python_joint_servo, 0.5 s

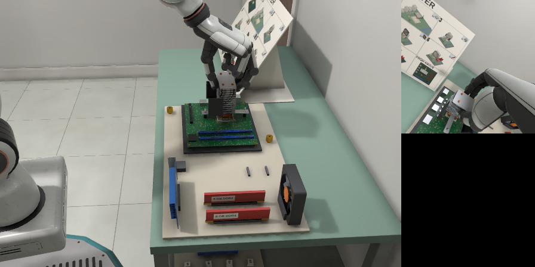R joints -14 3 101 -36 52 24, 642 106 136, -1 -1 -100, 98 -21 -1, 37, tips 22 36 176, 34 94 178, 10 94 178, -14 61 79, -31 60 72. Torso joints 298. Base. Camera 346 -788 644, 20 79 -58, 97 -24 0
arm.servo_j([-0.248, 0.046, 1.769, -0.630, 0.908, 0.417])
arm.gripper.move(0.037)
arm.move_thumb(0.022, 0.036, 0.176)
arm.move_index(0.034, 0.094, 0.178)
arm.move_middle(0.010, 0.094, 0.178)
arm.move_ring(-0.014, 0.061, 0.079)
arm.move_little(-0.031, 0.060, 0.072)
torso.move(0.298)
base.move(0.000, 0.000, 0.000)

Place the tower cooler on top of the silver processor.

arm.servo_j([-0.248, 0.046, 1.771, -0.631, 0.908, 0.419])
arm.gripper.move(0.055)
arm.move_thumb(0.022, 0.027, 0.177)
arm.move_index(0.034, 0.104, 0.178)
arm.move_middle(0.010, 0.105, 0.178)
arm.move_ring(-0.014, 0.060, 0.081)
arm.move_little(-0.031, 0.059, 0.074)
